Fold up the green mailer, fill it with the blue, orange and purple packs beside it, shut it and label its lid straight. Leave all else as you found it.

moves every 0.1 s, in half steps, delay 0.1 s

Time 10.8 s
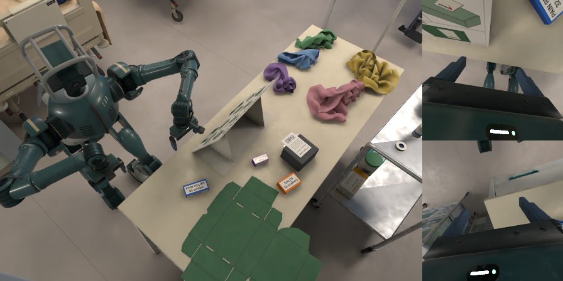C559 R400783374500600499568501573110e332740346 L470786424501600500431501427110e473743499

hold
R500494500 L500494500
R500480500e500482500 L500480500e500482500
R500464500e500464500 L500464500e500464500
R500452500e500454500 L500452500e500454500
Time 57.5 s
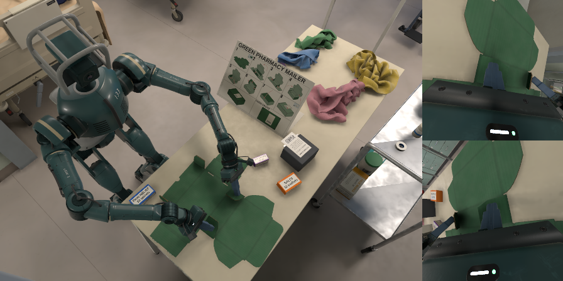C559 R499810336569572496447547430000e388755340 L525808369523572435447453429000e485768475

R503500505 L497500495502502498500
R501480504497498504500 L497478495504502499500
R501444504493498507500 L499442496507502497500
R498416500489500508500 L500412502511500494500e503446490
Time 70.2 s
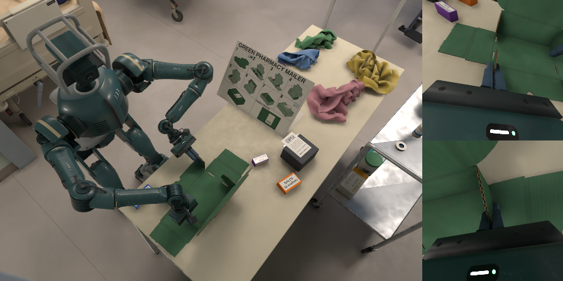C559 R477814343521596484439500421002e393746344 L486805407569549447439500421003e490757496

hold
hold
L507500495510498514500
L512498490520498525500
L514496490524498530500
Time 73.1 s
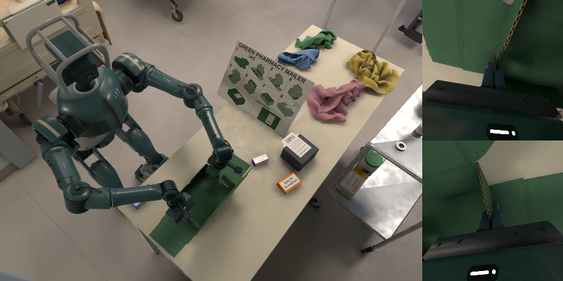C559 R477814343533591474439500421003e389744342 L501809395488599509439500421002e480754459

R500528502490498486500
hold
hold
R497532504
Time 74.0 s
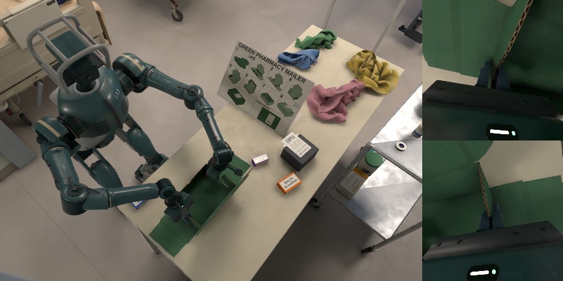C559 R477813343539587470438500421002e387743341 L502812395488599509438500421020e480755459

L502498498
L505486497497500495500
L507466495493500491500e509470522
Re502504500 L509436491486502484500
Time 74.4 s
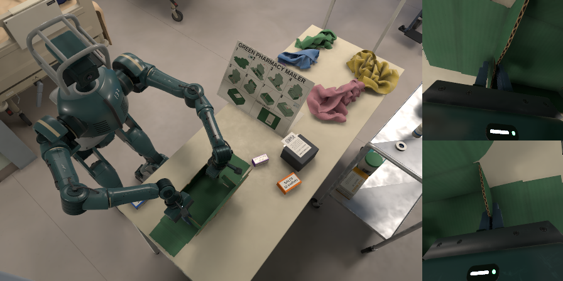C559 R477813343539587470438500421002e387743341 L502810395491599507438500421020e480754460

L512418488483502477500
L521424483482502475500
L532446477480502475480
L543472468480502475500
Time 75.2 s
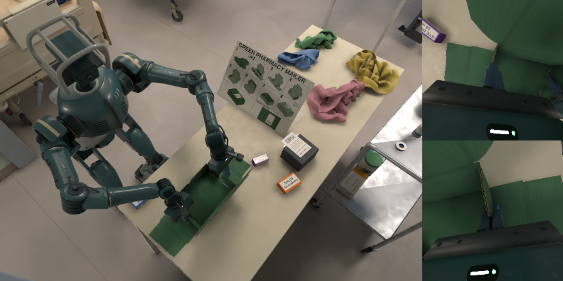C559 R477813343539587470438500421002e387742341 L516791384527594479437500422000e483743469

L520520485491500491500
L509524493
L505526497
L502518498
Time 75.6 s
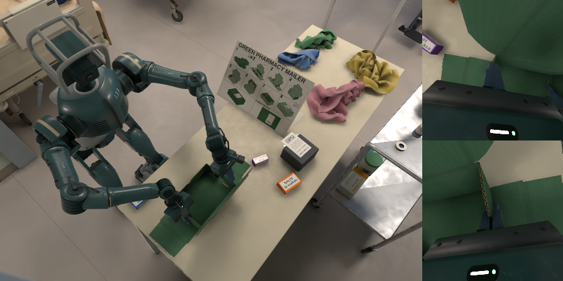C559 R477813343539587470439500421002e387742341 L519795381533591473437500422000e484746469

hold
hold
R497532504498498498509 L498514500
L496516499
L496518499502500500500
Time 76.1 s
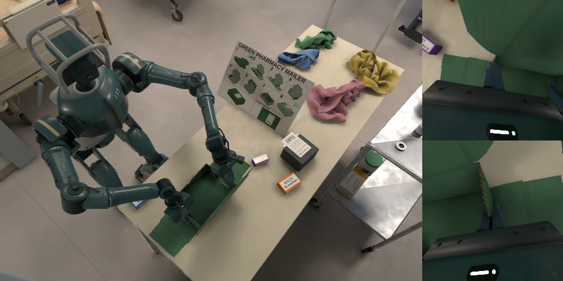C559 R477813343539587471439501421011e387742341 L519796381533590473437500422000e484747470

hold
L495518503
L491520507
L489522508
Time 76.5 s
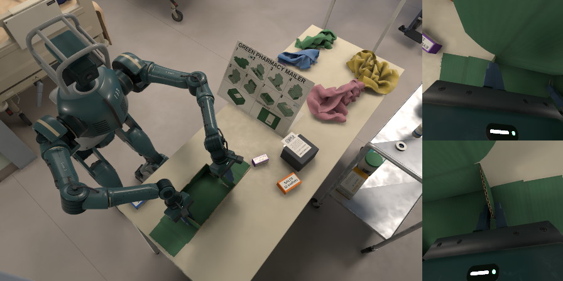C559 R477814343539587471439501421011e387742341 L518796382534590473437500422000e484746470

L489520508
L493518507
R498530502497500495488
hold
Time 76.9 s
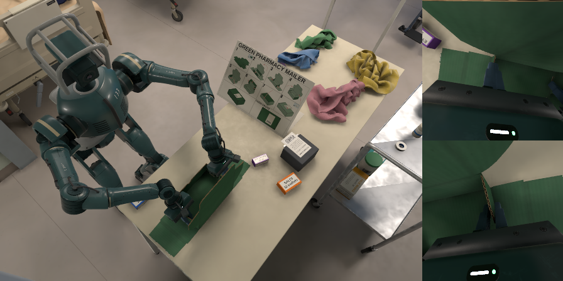C559 R477814343539587471439501421012e387742341 L516797384534590473437500422000e485747473

hold
R498530502496500497500
hold
hold
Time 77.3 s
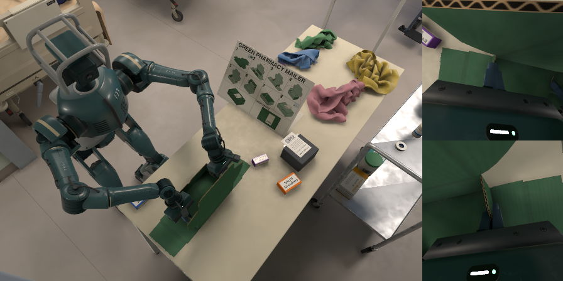C559 R477814343539587470438500421002e387742341 L516797384533590473437500422000e485747473

hold
L498502502e499492504
L495492507e501484508
L499480520500500500500
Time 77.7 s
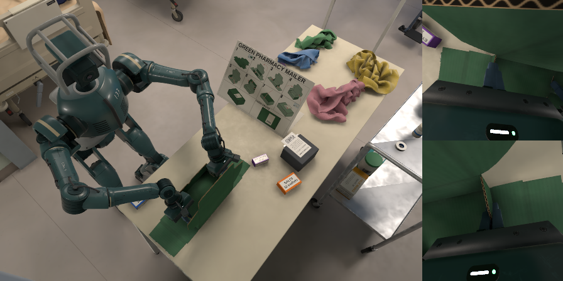C559 R477814343539587470439500421002e387742341 L515797384533590473437500422000e485746473

L508472538498500498500
L526482558497500495500
L540496573497500495500
L547504578495500495500
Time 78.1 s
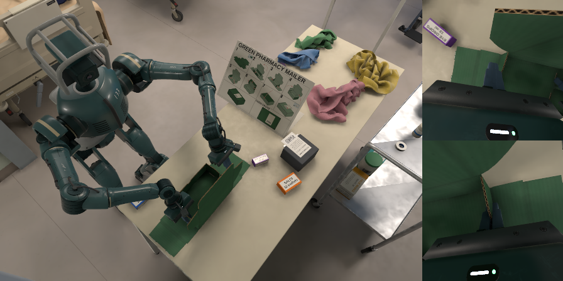C559 R477814343539587470439500421002e387742341 L519792394536589471437500422000e488743482

L547510576495500493500e508508582
L546524570495500493500e503510573
L546536560495500493500e501520561
L545552553495500493500e500528553
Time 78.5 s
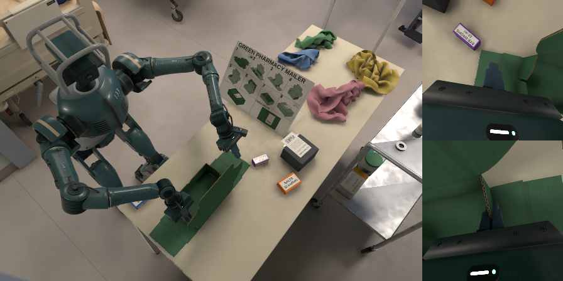C559 R477814343539587470439500421002e387742341 L528795410540586468437500422000e490745499

L541560547493500493500e497526548
L531552533495500493500e497520532
L521534521e499520518
L511516510498500498500e498506512
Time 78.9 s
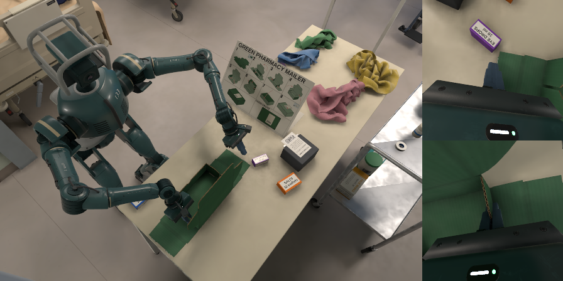C559 R477814343539587470439500421002e387742341 L536806419544582464437500422000e489751509

Le499500504
hold
hold
hold
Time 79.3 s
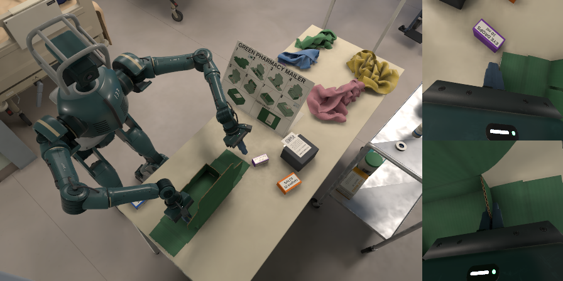C559 R477814343539587470439500421002e387742341 L537807420545582463437500422000e489751511

hold
L499520496
L497538493500498500500
L493538491
L492526489
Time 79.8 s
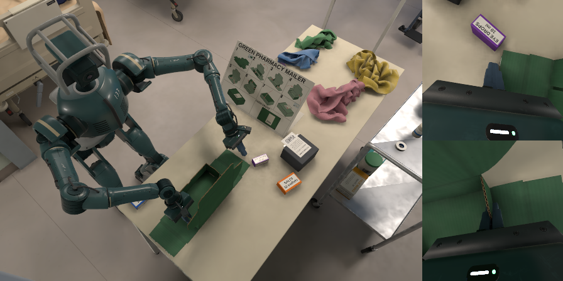C559 R477814343539587470439500421002e387742341 L536811419545582464437500422000e489753510

L488514484
L487510480
L489510482
L492508487
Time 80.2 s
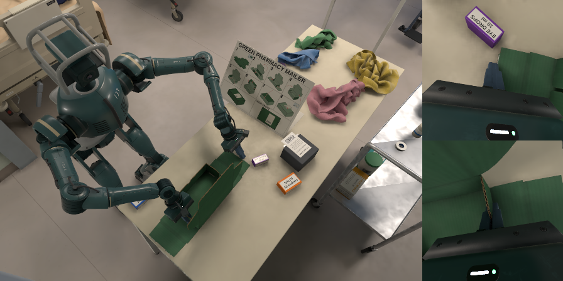C559 R477814343539587470439500421002e387742341 L534813417546581464438500421000e489754508

L490494486
L489478482
L485464478
L482462475
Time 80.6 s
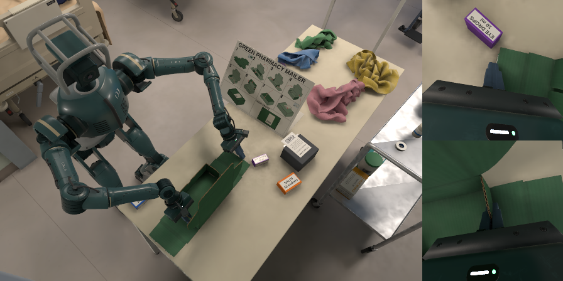C559 R477814343539587470439500421002e387742341 L534811417546582465439501421000e490753507

L480466471
L478472468
L482482475
L492494487
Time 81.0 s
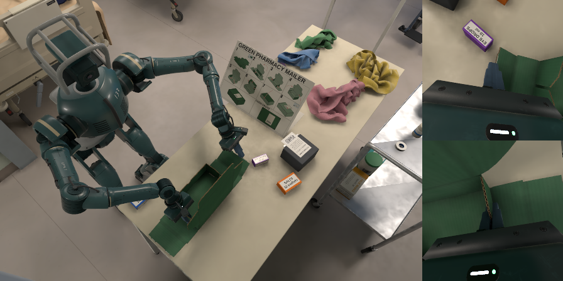C559 R477814343538587470438500421002e387742341 L532803414546581465439501421000e490751506

L509514509
L524530528e499510522
L526544530e497512522
L519550523
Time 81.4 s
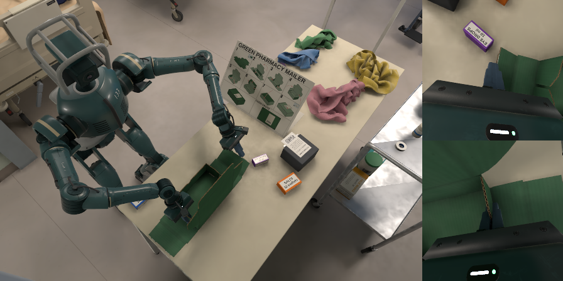C559 R477814343539587470439500421002e387741341 L533804416545582464438500422000e489751508

L509544509
L502528498
L490514486500500502500
L482500475497500504500
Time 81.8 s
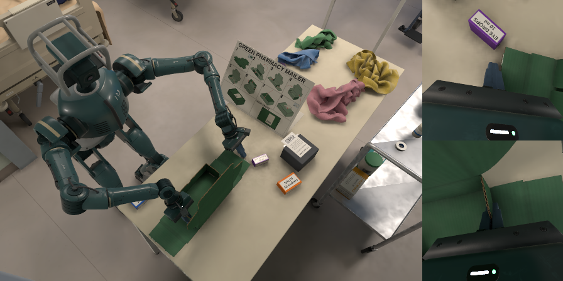C559 R477814343539587470439500421002e387743341 L536813419545582464438500422000e489754509

L477484464491500509500
L472472459484502512500
L461466448482504513500
L453466438484504514500
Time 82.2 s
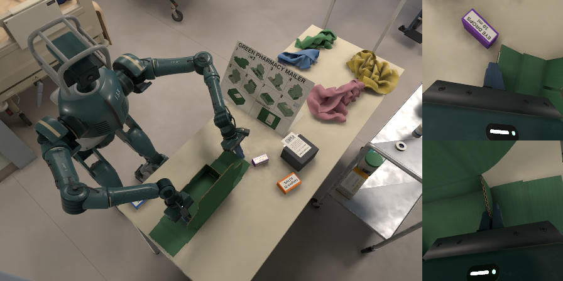C559 R477814343538587470438500421002e387743341 L533809415542581460439493421000e489754508

L451470436493504509500e503482468
L462468446502502500518
L470460455509500493500
L470458455514500488540
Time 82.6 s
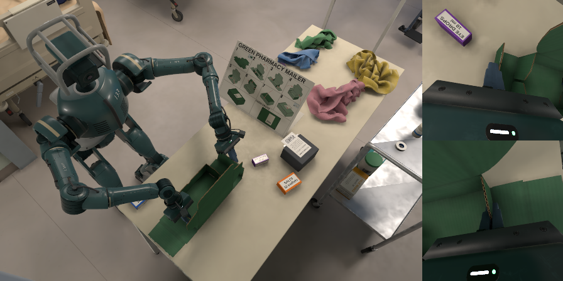C559 R476814343538587469438500422002e387742341 L524800404538581455438486423000e490750503

L475458454516500488500
L477460454511500492540
L475470452505500497532
L475484452498500502531
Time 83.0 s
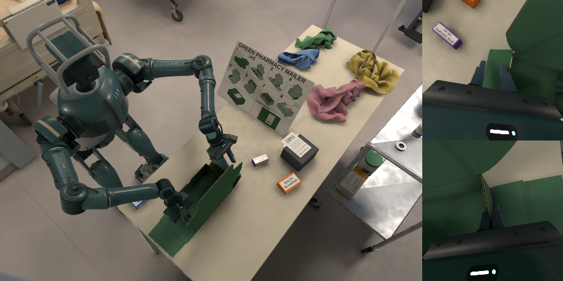C559 R476814343538587470438500422002e387742341 L518791396544582463438498422035e489744491

L478508456491500507500
L485530465486500510500e501516492
L492540474486500512500
L491540476488502510489
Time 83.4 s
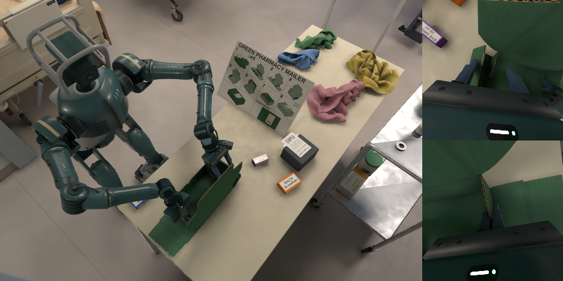C559 R476814343538587470438500421002e387742341 L513791387541581459438492422067e488745485

L491530478
L489522480
L489518482
L489522482502500500490
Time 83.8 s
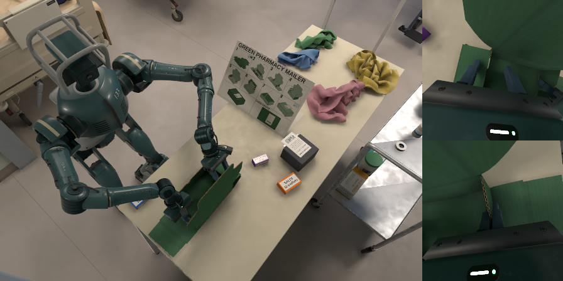C559 R476814343538587470438500421002e387742341 L511796384538581455438486423056e488748483

L489530482504502501500
L487538482504504501500
L486540484504504503500
hold
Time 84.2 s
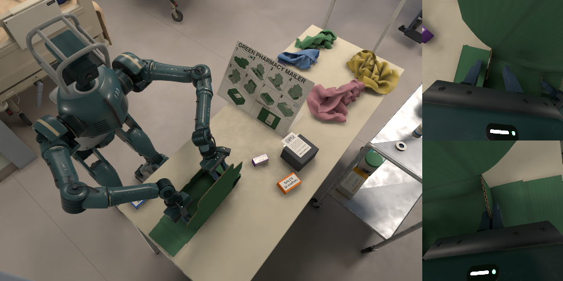C559 R476814343538587470438500421002e387742341 L511797383542580458439491421048e488748481

hold
L495518493489504517500
L503498505480506523500
L510480514476506525500
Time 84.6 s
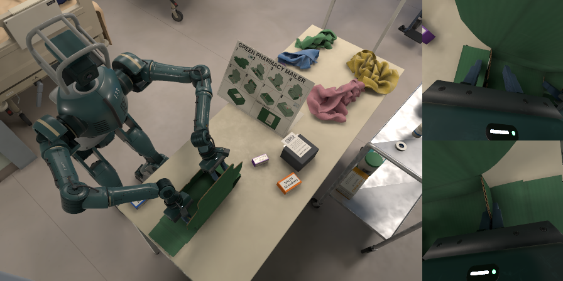C559 R476814343538587470438500421002e387742341 L511797383542580458439490421047e488748481

L519464521476502523500e507500558
L526464530475500520503
L530474539472500522500
L535486550472500524500
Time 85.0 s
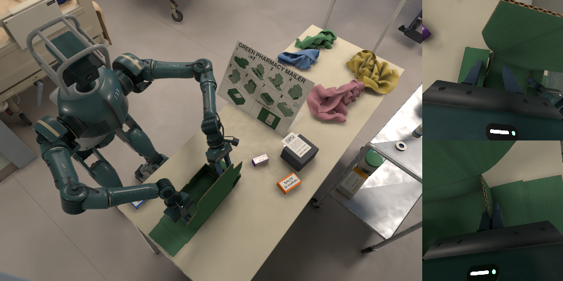C559 R476814343538587470438500421002e387742341 L514790388528577443440467427049e490750494

L539492552472500522507
L544504559475500520500
L549512564477500519500
L551520564477500519500
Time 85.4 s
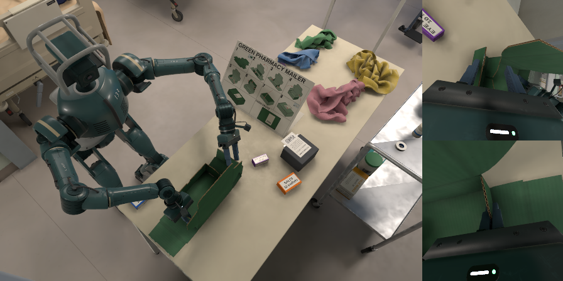C559 R477814343539587470439500421002e387742341 L522788399516568428448444436056e489756510

L548528560477500519510
L537540548477500519500e487538534
L525548534481500515505e488534523
L514544516486500510500
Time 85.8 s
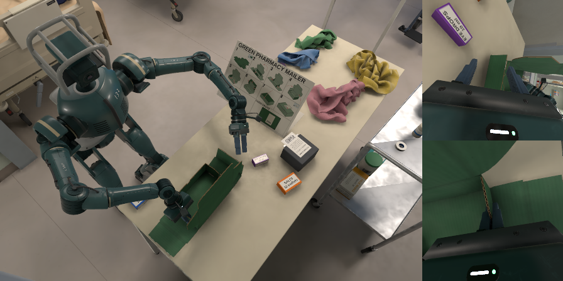C559 R477814343539587470439500421002e387742341 L531793412507556417457427447066e486765520

L504532503493500507500
L503518496
hold
hold
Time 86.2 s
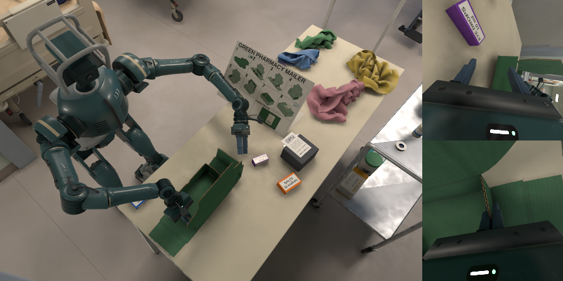C559 R477814343539587470439500421002e387742341 L533800414504550414461421452070e485770522

L500502498500500500500
hold
L500504498
L494508489
L485512480
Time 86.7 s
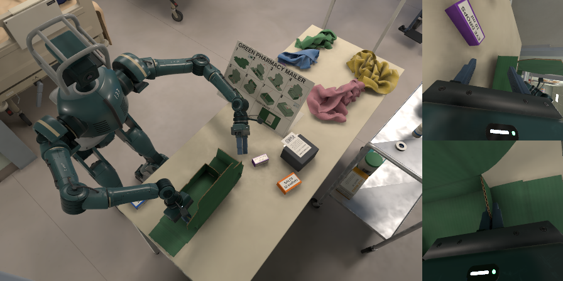C559 R477814343539587470439500421002e387742341 L532800414504550414461421452070e485770522

L471512465
L464510454
L461506450
L465504452
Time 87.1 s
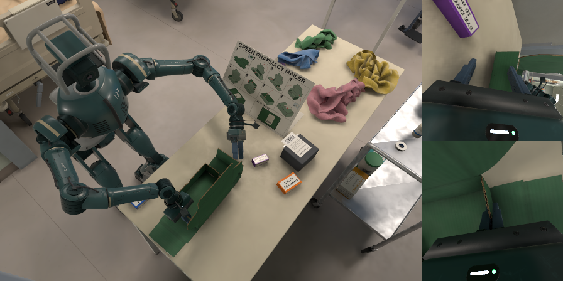C559 R477814343539587470439500421002e387742341 L527801408504550414461421452070e486770520

L470504457e507488479
L477504464500500500482
L484502473
L492502485
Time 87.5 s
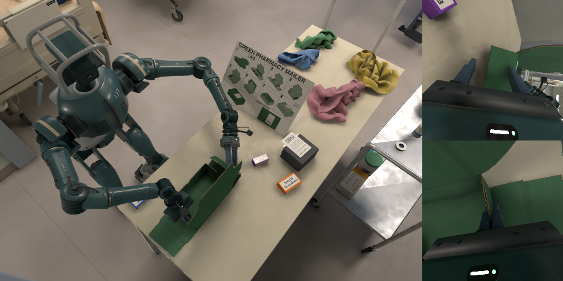C559 R477814343539587470439500421002e387742341 L520801399504550414461421452070e487768515

L496500487
L496500487502500500500
L494496485504500499500
L493494483509500495496
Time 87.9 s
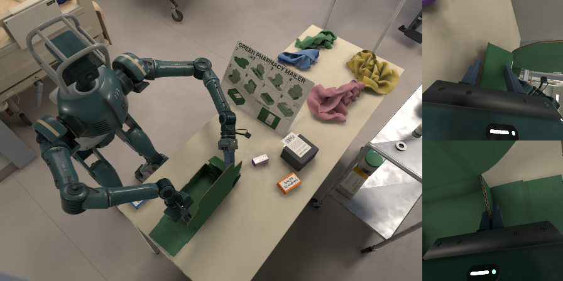C559 R477814343539587470439500421002e387742341 L518801396504550414461421452052e488768513

L491492480516500488500
L489488478521500483500
L488488474525500480500
L490492474529500480500
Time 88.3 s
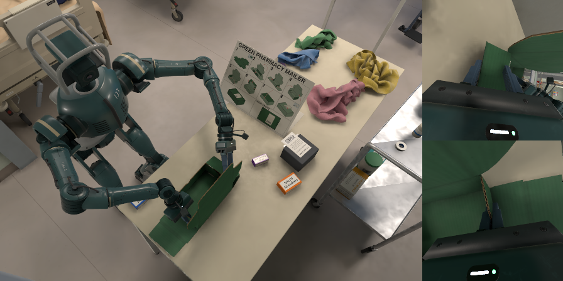C559 R477814343539587470439500421002e387742341 L515798393509558419455430444049e489762509

L490496474530500478500
L490498474530500478500e502460450
L488502474530500478500e499458441
L490504474530500476500
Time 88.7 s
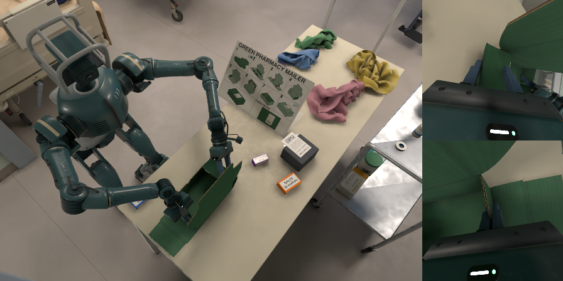C559 R477814343539587470439500421002e387742341 L513797388520572433445452432048e490753499

L491508476528500478500
L491510476525500480500
L491512478520500485500
L491514482516500490497
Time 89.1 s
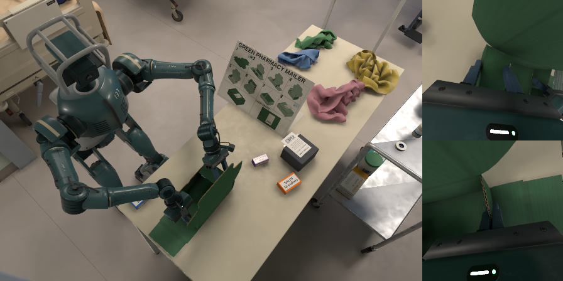C559 R477814343538587470439500421002e387742341 L510797384533579449439476424048e489746486

L494518487511500492500
L496522489509502493500
L494520489
L494516489502502502500
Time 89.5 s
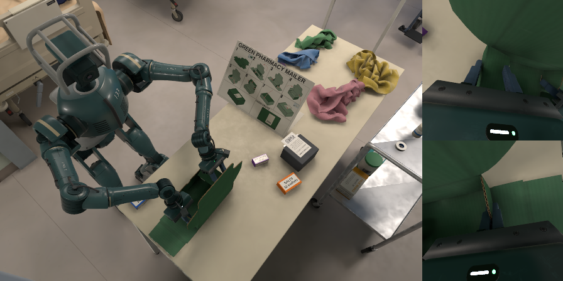C559 R477814343538587470439500421002e387742341 L510799382541581457439490422046e487745480

hold
hold
hold
hold
L495518493500504502500
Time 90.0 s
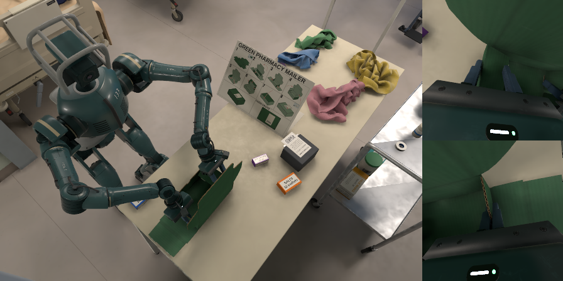C559 R477814343538587470439500421002e387742341 L510800382541581459439491421047e487745479

L496526497504504499493
L498532500507502497500
L500536500509502497491
L503534505509502497500
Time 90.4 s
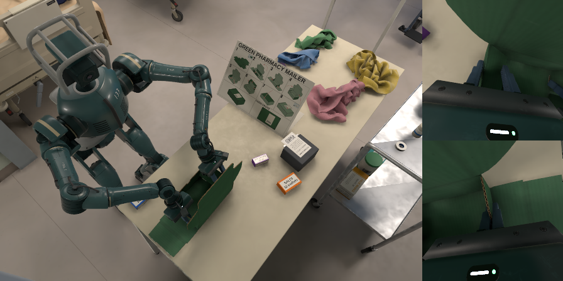C559 R477814343538587470439500421002e387742341 L510802383544581461438496422041e487746478

L503530505504502499490
L507526509
L505524507502500502490
L507530509503500505490e501504504
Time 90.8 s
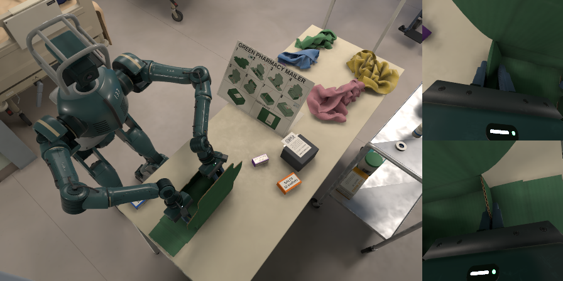C559 R477814343538587470439500421002e387742341 L511806384546581463437500422026e487747478

L505534507501500504500
L503542505502500502497
L504548503
L502552502
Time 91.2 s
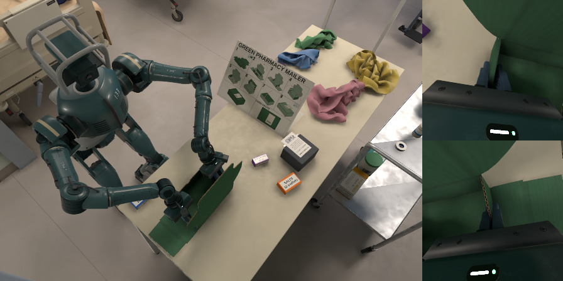C559 R477814343538587470439500421002e387742341 L512809385546581463437500422016e487748479

L502556502
L502556502
R502530502497498495510 L504552503
hold
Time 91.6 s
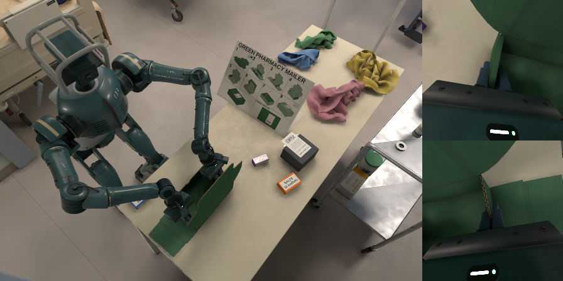C559 R477814343538587470439500421002e388742341 L512811385545582464438500422016e487749478

hold
hold
hold
hold
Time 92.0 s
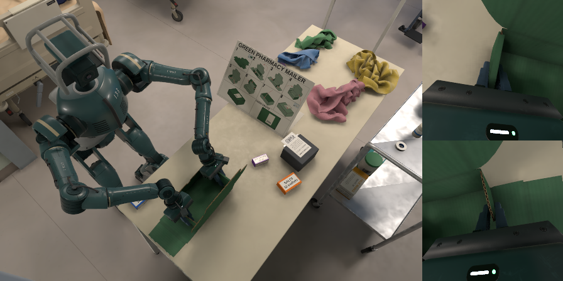C559 R477814343539587471439500420012e387742341 L512811385544583465438500422016e487749478

L506548501498500498492
L506548501498500498492
L506548501498502498492
L504548499499502496494
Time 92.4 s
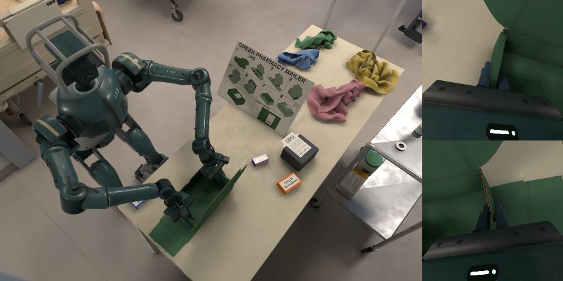C559 R477814343539587471439500420012e387742341 L512812386544583465438500421011e487749478

L503548496499502496495
hold
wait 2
L503548496496500497510
hold
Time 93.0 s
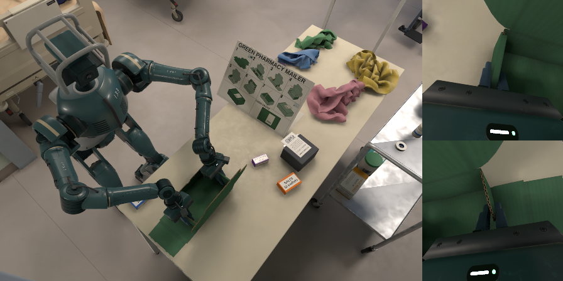C559 R477814343539587471440501420012e387742341 L512812386544583465438500422009e487749478

hold
hold
R502518500 L505544497
R500496500 L505542497499500494500
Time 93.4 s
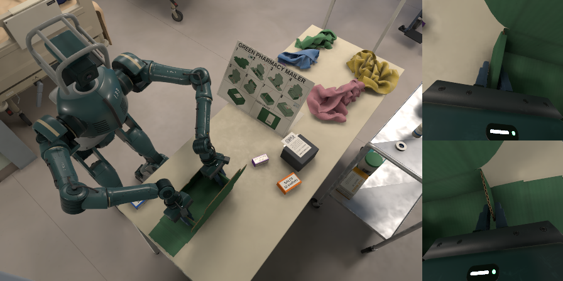C559 R477814343539587471440501420012e387742341 L512812386542583465437499422019e487750478

R500466502497502495500
R500434502 L504540499
R496418501 L504538499
R488416496 L504536499
